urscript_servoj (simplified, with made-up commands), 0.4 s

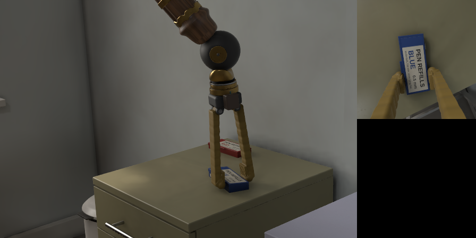R joints 0 49 92 3 36 60, 984 4 29, 6 3 -100, 89 45 7, 54. Camera 1046 -1407 555, -13 96 -25, 99 12 -5
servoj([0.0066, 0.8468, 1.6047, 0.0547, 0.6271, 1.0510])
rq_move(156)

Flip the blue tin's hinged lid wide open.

servoj([-0.0346, 0.9292, 1.4029, -0.1017, 0.9826, 1.1991])
rq_move(164)
